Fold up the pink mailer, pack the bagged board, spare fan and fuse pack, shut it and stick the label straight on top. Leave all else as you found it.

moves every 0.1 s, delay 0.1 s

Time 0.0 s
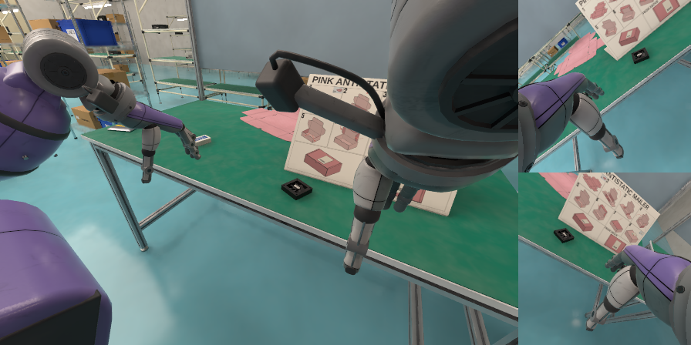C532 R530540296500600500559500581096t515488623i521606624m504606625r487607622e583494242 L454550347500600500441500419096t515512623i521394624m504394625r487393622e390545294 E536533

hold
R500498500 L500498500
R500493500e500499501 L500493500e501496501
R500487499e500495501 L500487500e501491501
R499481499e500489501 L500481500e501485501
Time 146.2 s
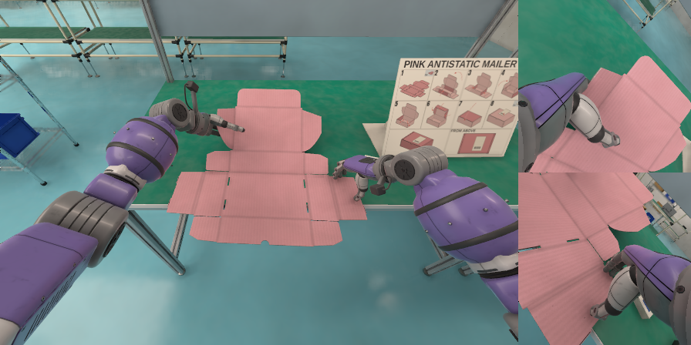C549 R564620346504600502459500591072t515506624i521593626m504592625r487593622e596580254 L481599389590542513536448423070t515496625i521411626m504411625r487411622e432571290 E500550

R502518495t500489500 L498470477513506502500
Rt500488500i500500499 L498474474512506502500
Rt500487500m500502500 L499477471512506501500
Rt500486499 L499481469512506501500
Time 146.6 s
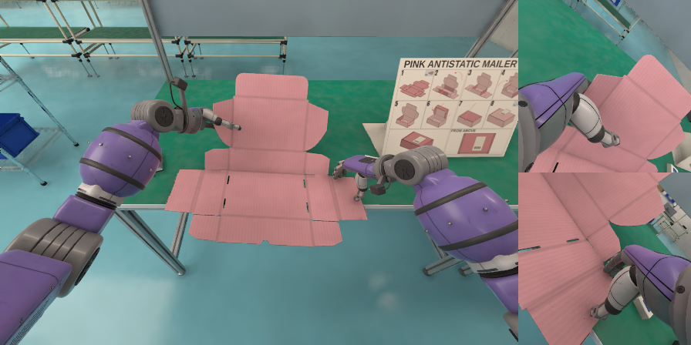C549 R564620346504600502459500591072t515505625i521593625m504591625r487593622e596580254 L480588378589543514531464412071t515496625i521410625m504411625r487411622e422577282 E500550

L499484467512507501500
Rt501486498m500502500 L498488465512507502500
Ri500500501 L499492464511506502500
L499495464510506501500i500502500e477503470
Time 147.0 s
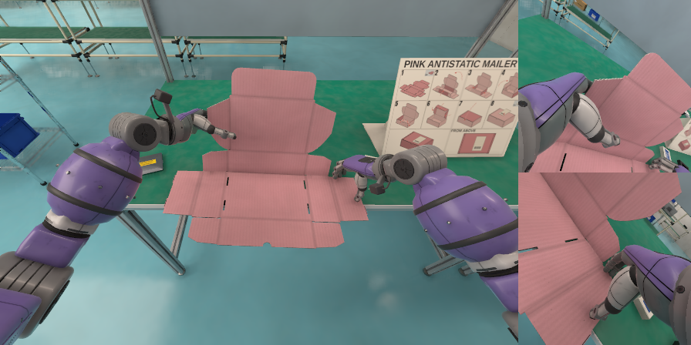C549 R564620346504600501459500591075t514502625i521593625m504592625r487593622e596580254 L478582364589543513524480405071t515496625i521409625m504411625r487411622e413581270 E500550

Rt502487498m499503501 L498497463509508501500
Rt501492499i500499500m499501501 L497500464507509501500i500503500
Rt501510501i500493500m500497500 L496502466505509500500
Rt502525501i500487500m500493500 L498502479
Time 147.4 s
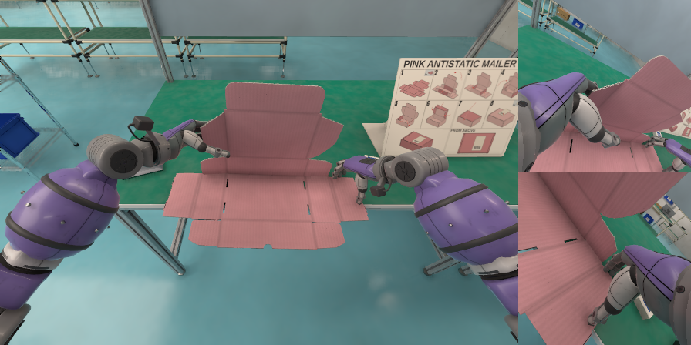C549 R564621346503600503459498591084t514494624i521593625m504593625r487593622e596581253 L477581348590543509514493401071t515496625i521410625m504410625r487411622e403581258 E500550

Rt503539499i500480500m500489500
L502500501500501500500i500502500
Rt502532499i500486500m500496500 Lm500502500
Rt502521499i500494500m500503500 Li500502500
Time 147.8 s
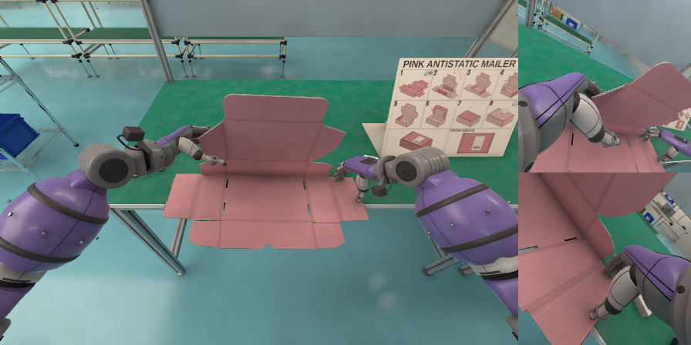C549 R564620345504600502459499591066t514503625i521585626m505583625r487593622e596580253 L476581345590542507511494401071t515496625i521411625m504410625r487411622e400580254 E500550

Rt501511500i500500501m500506501 L501502500
Rt501507500i500502500m500505500 L500504487500502500500
Rt501504500i500504500m500504500 L498506474502505501500
Rt501503500i500505500 L497510467503507501500
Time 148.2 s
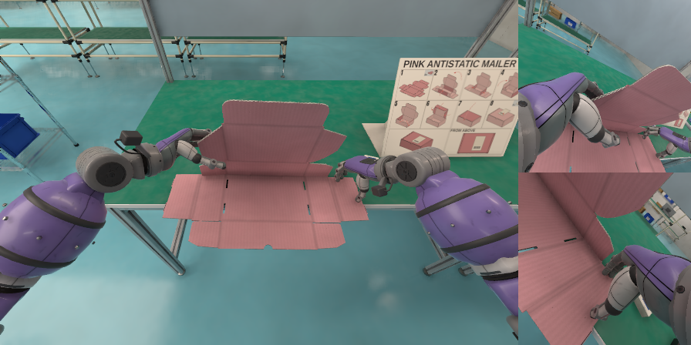C549 R564620345503600502459499591068t514503624i521584625m504589625r487593622e596580253 L476582341590542506509495401070t515496625i521412625m504410625r487410622e399580252 E500550

Rt501502500i500506500m500502500 L497513468503508500500i500500501m501502499
Rt502501500 L497517469503509499500i500499500
Ri500507500 L496519471504509500500
Rt502500501m500501500 L496523472504509500500r501501500
